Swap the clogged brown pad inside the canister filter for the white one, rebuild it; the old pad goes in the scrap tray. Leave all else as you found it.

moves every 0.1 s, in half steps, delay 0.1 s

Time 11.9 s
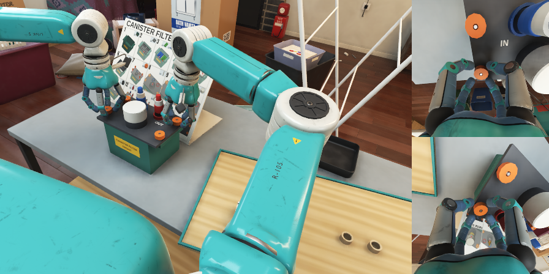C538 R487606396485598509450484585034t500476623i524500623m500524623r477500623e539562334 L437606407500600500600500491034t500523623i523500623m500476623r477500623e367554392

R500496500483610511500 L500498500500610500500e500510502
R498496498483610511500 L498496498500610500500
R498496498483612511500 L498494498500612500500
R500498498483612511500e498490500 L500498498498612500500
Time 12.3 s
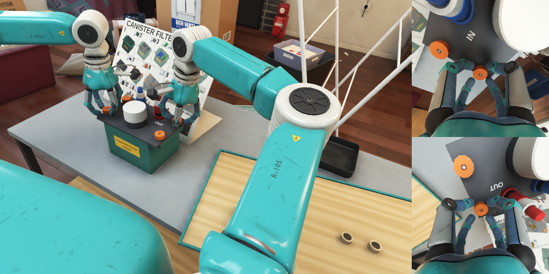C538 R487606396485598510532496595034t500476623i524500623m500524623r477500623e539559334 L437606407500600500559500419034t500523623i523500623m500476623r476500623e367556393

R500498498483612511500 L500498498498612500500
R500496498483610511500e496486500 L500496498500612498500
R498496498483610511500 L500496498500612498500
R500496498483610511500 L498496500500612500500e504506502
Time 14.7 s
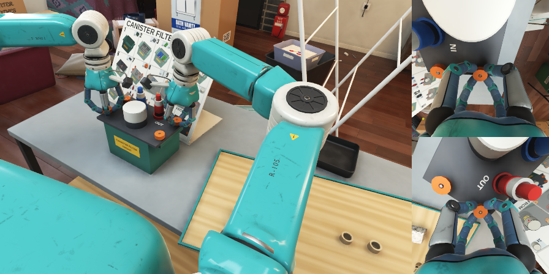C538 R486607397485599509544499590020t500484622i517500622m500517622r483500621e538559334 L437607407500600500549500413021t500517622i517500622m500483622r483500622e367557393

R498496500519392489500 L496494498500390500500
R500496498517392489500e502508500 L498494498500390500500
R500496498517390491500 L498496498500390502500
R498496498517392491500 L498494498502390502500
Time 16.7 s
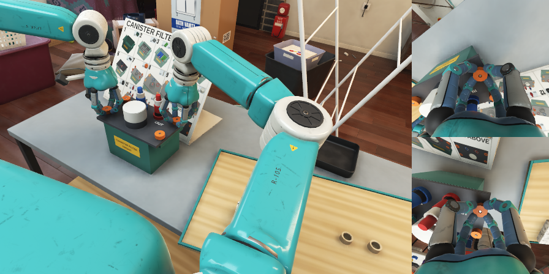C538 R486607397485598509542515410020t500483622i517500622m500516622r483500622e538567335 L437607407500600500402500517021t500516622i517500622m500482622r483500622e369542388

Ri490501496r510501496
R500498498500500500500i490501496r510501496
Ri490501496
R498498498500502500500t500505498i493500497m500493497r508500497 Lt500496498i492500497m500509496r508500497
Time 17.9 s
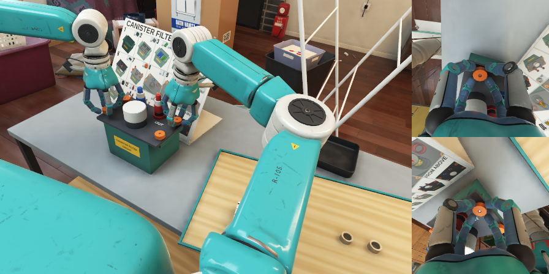C538 R487606396485598510440499420027t500479622i520500622m500520622r480500622e539565335 L437606407500600500470500595029t500521622i521500623m500478623r479500622e368546390

R498496498483612511500t500498501i503500501m500503501r497500501 L498498498498612500500t500502501i502500500r498500501e500510504
R500496498483612511500 L498496498500612500500t500502500i502500500
R500494498483612511500t500498501m500502501 L500496496500614500500t500502500
R500500498481610511500t500499500i501500500 L500500496500612500500r499500500
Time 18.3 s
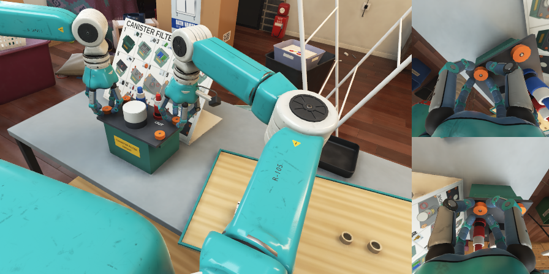C538 R487606396485598510401486494032t500477623i523500623m500523623r477500623e539563334 L437606407500600500553501585033t500523623i523500623m500477623r477500623e367549391

R498498500481610511500i501500500 L500498500500612498500
R498496498483612511500e500490500 L498496498498614500500
R498496498483612511500 L500496498500614500500
R500496498483612511500 L500498498500612498500
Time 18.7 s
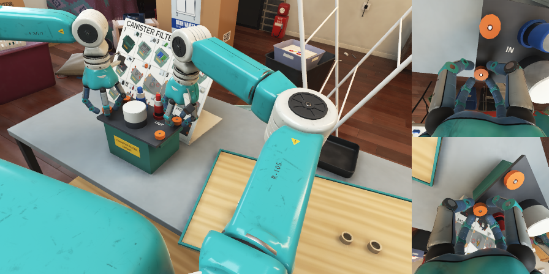C538 R486606396485598510432483571033t500477623i523500623m500523623r477500623e539562334 L437606407500600500599500515034t500524623i523500623m500477623r477500623e367552392

R500498498481612511500e498488498 L498498498498612500500
R500496500483612511500m500501500 L498496500500614500500
R500496498483610511500 L500496498500612500500
R498496498483610511500 L500496498500612500500e500508502
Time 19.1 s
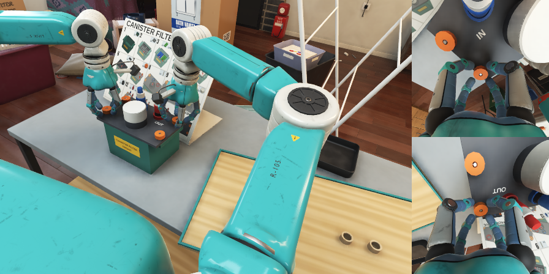C538 R487606396485598509510492599033t500477623i524500623m500524623r477500623e539560334 L437606407500600500576500435034t500524623i523500623m500477623r476500623e367556393

R500498498483612511500 L500498500500614500500
R500498498483612511500e498484498 L500498498500614500500
R500498498483612511500 L500498498498614500500
R498494498483612511500 L498496498498612500500
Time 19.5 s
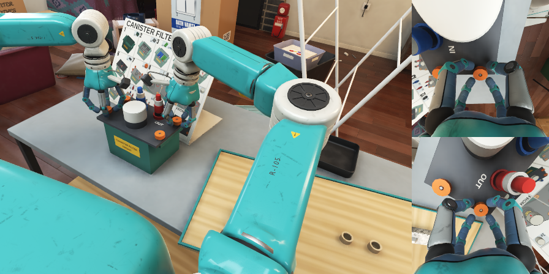C538 R487606397485598510582506557034t500477623i524500623m500524623r477500623e538557333 L437606407500600500500500400034t500524623i523500623m500477623r476500623e367559393

R498496498481612511500 L500496498500612500500e502508502
R500496498483612511500 L500498498500614500500
R500496498483612511500 L500498498500614500500
R500498498483604511500e498486496 L498498498500606500500
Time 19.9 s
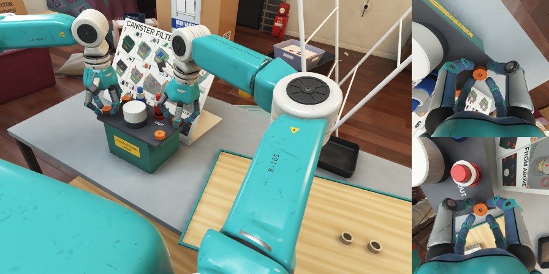C538 R487606396485598509595517475034t500477623i524500623m500524623r477500623e538554333 L437606407500600500424500435034t500524623i523500623m500477623r476500623e367561394

R500498500490564505500 L500496498500564500500
R498496498498522502500 L500496498500522500500
R498496498500504500500
hold
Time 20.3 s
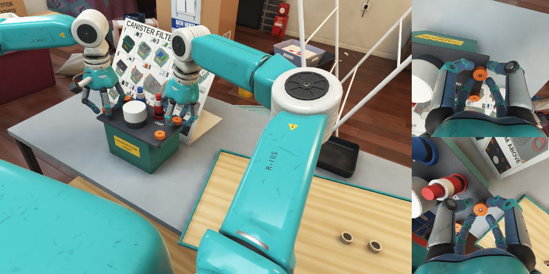C538 R487606396485598509584518448034t500477623i524500623m500524623r477500623e537553333 L437606407500600500408500460034t500524623i523500623m500477623r476500623e367562394

R500498498
R500498498500498500500t500504500i496500500m500496500r504500500 L498498500500498500500t500497500i497500500m500504500r504500500
R498502500502488498500t500505500i495500500r505500500 L498498500500488500500t500496500i496500500m500505500r505500500
R496506500504478498500t500505500m500496500r505500500 L498500498500478500500t500496500m500505500r505500500
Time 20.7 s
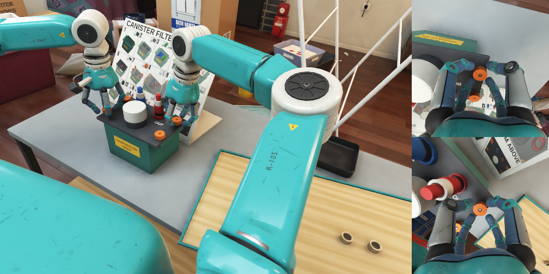C538 R487606397485599509586517451029t500480623i521500623m500522623r479500623e537553333 L437606407500600500410500456029t500521623i521500623m500479623r479500623e367562394

R498504500506466496500t500504500i496500500m500495500r504500500 L498498498500466500500t500496500i496500500m500504500r504500500e498490498
R500498498508454494500t500503499i496500499m500496499r505500498 L498498498500452500500t500499500m500503499r503500499
R500496498510428493500t500506497i491500496m500491496r509500495 L498496498500426500500t500496498i493500497m500508496r507500496
R500496498515404491500t500508496i489500495m500489495r512500494 L498496498500404500500t500494496i489500494m500513493r512500494
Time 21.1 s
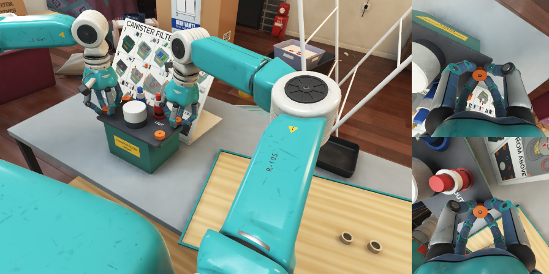C538 R486607397486599509598515488022t500483623i518500623m500518623r483500623e538555333 L437607407500600500434500425023t500518622i519500623m500481623r483500623e367560393

R500496498517394491500e504510500 L498496498502394500500t500493496i488500494
R500494498517392489500m500491496 L498496498502390500500t500495498i489500495
R500494500517392489500r510500496 L498494498500390500500
R500496500517392489500i488500494m500490495r511500495 L498494500500390500500e500482496
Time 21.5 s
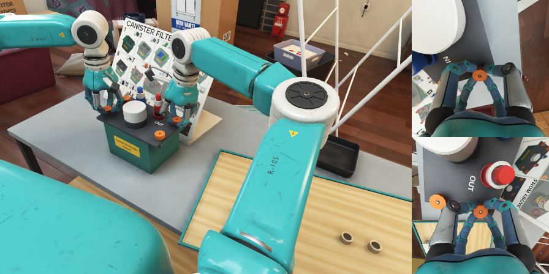C538 R486607397485599509576506564020t500484622i517500623m500517622r484500622e538558334 L437607407500600500509500400021t500517621i518500622m500483622r484500622e367559393

R500496498519392489500t500507497m500489495 L498494500502390500500m500511495
R500496498519390489500e502508502 L498494500502390500500
R500496500517392489500 L498494500500390500500
R498496500517392491500 L498494500500390500500
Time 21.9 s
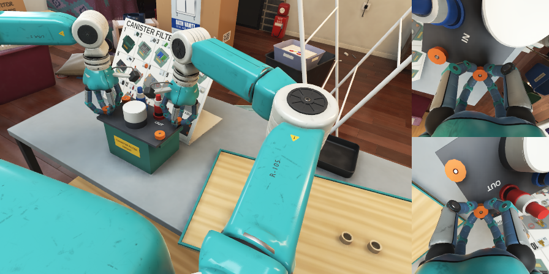C538 R486607397486599509504491600020t500484622i517500623m500517623r484500622e538560334 L437607407500600500580500440021t500517622i518500622m500483622r484500622e367555392

R498496500517392491500e500506500 L498494500502390500500
R498496500519392489500 L498494500502390500500
R498496500519392489500 L496494500502390500500
R498496500517392491500 L496494500500390502500
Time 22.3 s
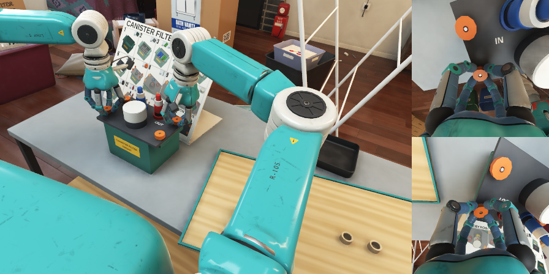C538 R487607397486599509429483569020t500484622i517500622m500517623r484500622e538562335 L437607407500600500598500519021t500517622i517500622m500483622r484500622e367553392

R498496500517392491500e502504500 L496494500500390500500e502478494
R498496498519390489500m500488494 L496496500502390500500
R498496498519390489500 L496496500502390502500
R498496498517392491500t500503499i493500497m500491495r508500497 L496494500500390502500
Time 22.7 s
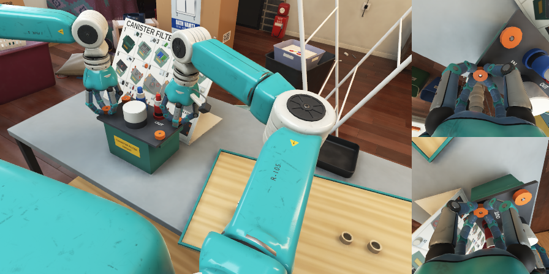C538 R487607397486599509401486492020t500485622i516500622m500518623r483500623e538564335 L437607407500600500552500586021t500517622i517500622m500483622r483500622e367550391

R498496498517392491500e500504502 L496494500500390500500
R498496498519392491500 L496494500502390500500i491501496m500510496r512501495
R498496498519392491500m500492496r509500496 L496494500502390500500e502480494
R498496498519390489500 L496494500500390502500
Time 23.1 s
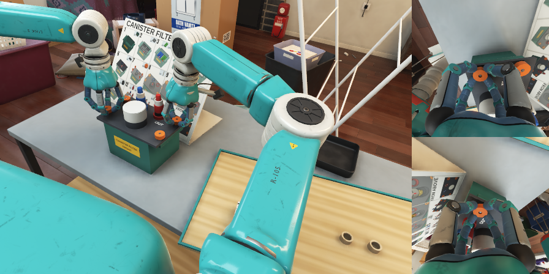C538 R487607397485598509438498421020t500484622i516500622m500517622r483500623e538565335 L437606407500600500471500596021t500517622i517500622m500482623r483500622e368547390

R498496498519392489500 L496496498500390500500i491501496m500512495r512501494
R498496498517392491500 L496496498500390500500i491501496r512501494
R498496498517392489500e500500500 L496494498500392500500i491501496r512501494
R500496498517398489500 L496494498500398502500
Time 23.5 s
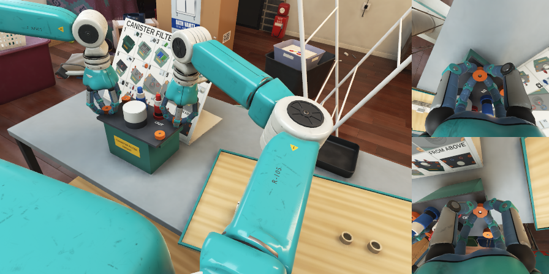C538 R486607397485599509516512402020t500483623i516500622m500517622r483500623e538566335 L437606407501600500410501543021t500516622i517500622m500482623r484500622e368543388

R500496498510438495500 L496496498502436502500i490501495r511501494
R500498498504480498500i494500498m500494498 Li490501495
R500498498500496500500 L496494498500496500500
hold
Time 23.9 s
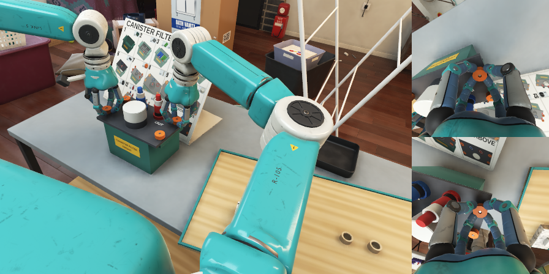C538 R486607397485598509544515411020t500483623i517500622m500517622r483500623e538566335 L437606407500600500401500516021t500516622i517500622m500482623r484500622e369542388

Rt500506497i493500497m500493497r510500495
Ri492500497m500492496r511500494 L498496498500500500500m499512494
hold
hold
R500496498i492499497r511499495 L498496498
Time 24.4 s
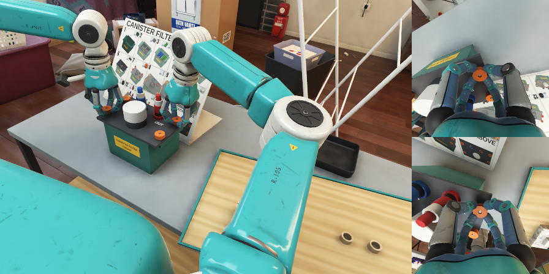C538 R486607397485599509543514411020t500483623i516500622m500517621r483500623e538566335 L437607407501600500401501514020t500517622i517500622m500483623r484500622e369542388

L500496498500500500500
hold
L498496498m499511495
hold
Ri493499497m499493498r510499495 Li491500496m499511495r510500495
R500496498500508500500t500503499i496499499m500497499r505499498 L498496498500510500500t500498499i496500498m500505498r505500498
R500496498498518502500t500499500i501500500m500500499r499500500 L496494498500522502500t500501500i501500500m500499500r499500500
R500496498494544506500t500498500i502500500m500501500r498500500 L496494498500548502500t500502500i502500500m500498500r498500500
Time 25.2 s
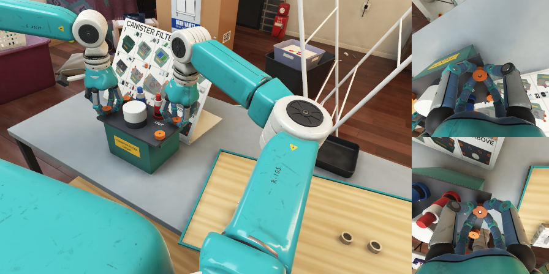C538 R486607397486599509537514408021t500483623i517500622m500517622r482500623e538566335 L437606407500600500403500522022t500517622i518500622m500481623r483500622e368542388

R500494498490578507500t500497500i503500500m500503500r497500500 L498496498500580500500t500503500i503500500m500498500r497500500
R500492498485598509500t500496500i504500500m500504500r497500500 L498498498500600498500t500503500i503500500
R500492498483604511500e502488496 L500498498500604500500m500499500
R500494498485604511500 L500498498500604500500m500499499
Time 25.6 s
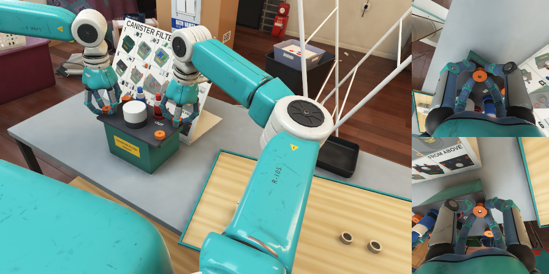C538 R487606397485598509470504405029t500478623i520500622m500521621r479500623e538565335 L437606407500600500439500579028t500520622i521500622m500479623r480500622e368545389

R500496498485604509500t500499500i502500501m500501501r498500500 L500496496500606500500
R498500498483604509500t500499500i502500501m500501501 L498498498500606500500t500502501i501500500m500498500r498500500
R498496498483602511500t500499500m500502501 L500498498498606500500
R498496498483602511500r499500500e500492498 L500496498500606500500r498500500e500510502
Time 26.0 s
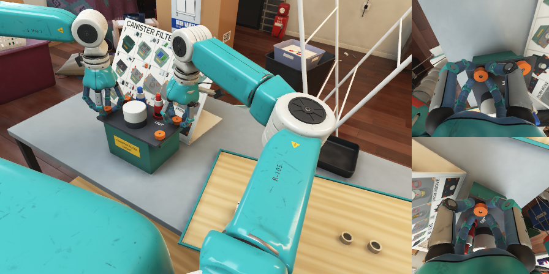C538 R487606397485598509411491454032t500477623i522500623m500522622r477500623e539565335 L437606407500600500515501599031t500521622i522500622m500477623r478500622e367549391

R500496498483604509500i501500500 L500496498500604500500
R500496498485604509500m500501501 L500496498500604500500t500501500i501500500
R498496498485604511500 L500498498500606500500i501500501r499500501
R500498498483602511500e500492500 L500498498500606500500t500501501i501500501
